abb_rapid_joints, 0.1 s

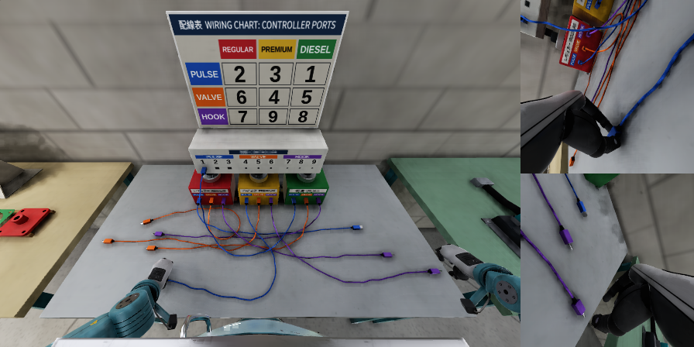R joints -32 36 31 101 37 -40 -26, 290 -592 65, 3 -42 -90, 100 8 0, 15, tips 15 26 124, 15 69 125, 7 43 74. L joints -19 49 -37 123 -26 -68 53, 267 325 15, 4 42 -90, -100 8 0, 3, tips 15 -33 125, 16 -59 126, 7 -44 74. Torso joints 405. Base. Head 0 46. Camera 119 0 663, 69 0 -72, 0 -100 0
T_ROB_R: MoveAbsJ [-32.1,36.0,31.3,101.4,37.3,-40.3,-25.9], vmax, fine, tool0;
T_ROB_R: g_MoveTo 15.2;
T_ROB_R: Set_thumb [15.2,25.9,124.4];
T_ROB_R: Set_index [14.9,68.6,125.3];
T_ROB_R: Set_middle [6.6,43.5,74.0];
T_ROB_L: MoveAbsJ [-18.8,49.2,-36.6,122.7,-25.7,-67.8,52.8], vmax, fine, tool0;
T_ROB_L: g_MoveTo 2.9;
T_ROB_L: Set_thumb [15.2,-33.3,124.5];
T_ROB_L: Set_index [15.7,-58.7,125.8];
T_ROB_L: Set_middle [6.7,-43.7,73.8];
Set_torso [405.4];
Set_base [0.0,0.0,0.0];
Set_head [0.0,46.0];

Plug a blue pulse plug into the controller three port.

T_ROB_R: g_MoveTo 15.4;
T_ROB_R: Set_thumb [15.6,25.5,124.5];
T_ROB_R: Set_index [14.8,68.1,125.2];
T_ROB_R: Set_middle [6.5,43.7,73.4];
T_ROB_L: MoveAbsJ [-19.0,49.6,-36.5,123.3,-25.3,-68.0,52.5], vmax, fine, tool0;
T_ROB_L: g_MoveTo 0.0;
T_ROB_L: Set_thumb [18.2,-59.9,113.6];
T_ROB_L: Set_index [20.6,-34.1,113.9];
T_ROB_L: Set_middle [6.7,-43.7,71.2];
